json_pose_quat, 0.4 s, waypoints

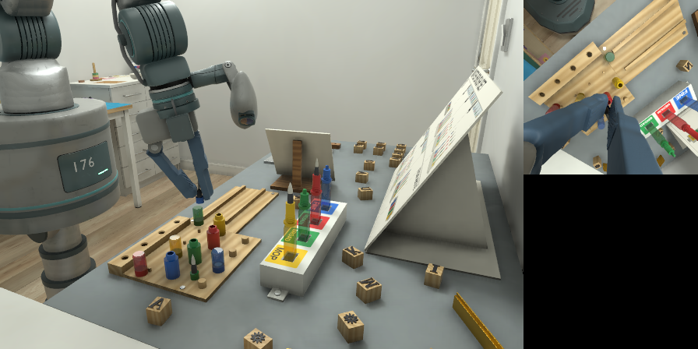R 578 -133 101, 16 11 -98, 80 56 20, 7. Base. Camera 915 -613 336, -40 85 -34, 91 42 -2
{"arm": {"position": [0.578, -0.133, 0.101], "rotation": [0.046, 0.460, 0.882, 0.087], "gripper": 0.007}, "base": [0.000, 0.000, 0.000]}

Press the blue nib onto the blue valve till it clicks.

{"arm": {"position": [0.690, -0.023, 0.134], "rotation": [0.039, 0.391, 0.915, 0.089], "gripper": 0.005}}
